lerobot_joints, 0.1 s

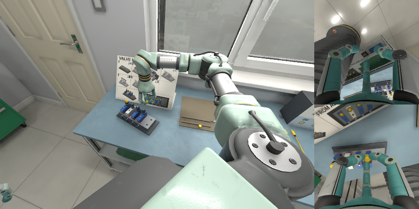R joints 84 51 -88 94 -128 106 27, 520 -310 908, 0 0 -100, -96 29 0, 12, tips 0 -12 146, 13 7 146, -13 7 146. L joints 87 62 -83 126 -128 117 56, 391 290 960, 0 1 -100, 86 51 0, 41, tips 0 28 146, 25 -14 147, -25 -15 147. Torso joints 358. Base. Head -38 46. Camera 90 -50 1394, 55 -43 -72, -61 -79 0
{"right_j1.pos": 84.3, "right_j2.pos": 50.6, "right_j3.pos": -87.8, "right_j4.pos": 94.2, "right_j5.pos": -127.7, "right_j6.pos": 106.4, "right_j7.pos": 26.5, "right_grip.pos": 8, "right_thumb_x.pos": 0.0, "right_thumb_y.pos": -12.5, "right_thumb_z.pos": 145.8, "right_index_x.pos": 12.8, "right_index_y.pos": 7.4, "right_index_z.pos": 146.0, "right_middle_x.pos": -12.5, "right_middle_y.pos": 7.2, "right_middle_z.pos": 146.3, "left_j1.pos": 86.8, "left_j2.pos": 61.8, "left_j3.pos": -82.6, "left_j4.pos": 125.8, "left_j5.pos": -127.7, "left_j6.pos": 116.6, "left_j7.pos": 55.6, "left_grip.pos": 29, "left_thumb_x.pos": 0.0, "left_thumb_y.pos": 28.2, "left_thumb_z.pos": 146.3, "left_index_x.pos": 25.1, "left_index_y.pos": -14.0, "left_index_z.pos": 146.9, "left_middle_x.pos": -25.2, "left_middle_y.pos": -14.8, "left_middle_z.pos": 147.0, "t1.pos": 358.0, "forward.pos": 0.0, "left.pos": 0.0, "turn_left.pos": 0.0, "pan.pos": -37.7, "tilt.pos": 45.7}

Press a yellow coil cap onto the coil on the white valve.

{"right_j1.pos": 85.7, "right_j2.pos": 41.3, "right_j3.pos": -87.6, "right_j4.pos": 84.5, "right_j5.pos": -128.3, "right_j6.pos": 108.1, "right_j7.pos": 29.8, "right_grip.pos": 0, "right_thumb_x.pos": 0.0, "right_thumb_y.pos": -5.5, "right_thumb_z.pos": 142.9, "right_index_x.pos": 3.0, "right_index_y.pos": 1.9, "right_index_z.pos": 140.8, "right_middle_x.pos": -2.7, "right_middle_y.pos": 1.5, "right_middle_z.pos": 141.2, "left_j1.pos": 86.8, "left_j2.pos": 61.8, "left_j3.pos": -82.6, "left_j4.pos": 125.8, "left_j5.pos": -127.7, "left_j6.pos": 116.6, "left_j7.pos": 55.7, "left_grip.pos": 29, "left_thumb_x.pos": 0.0, "left_thumb_y.pos": 28.1, "left_thumb_z.pos": 146.3, "left_index_x.pos": 25.0, "left_index_y.pos": -13.9, "left_index_z.pos": 146.9, "left_middle_x.pos": -25.7, "left_middle_y.pos": -14.6, "left_middle_z.pos": 146.8, "t1.pos": 358.0, "forward.pos": 0.0, "left.pos": 0.0, "turn_left.pos": 0.0, "pan.pos": -37.7, "tilt.pos": 45.7}
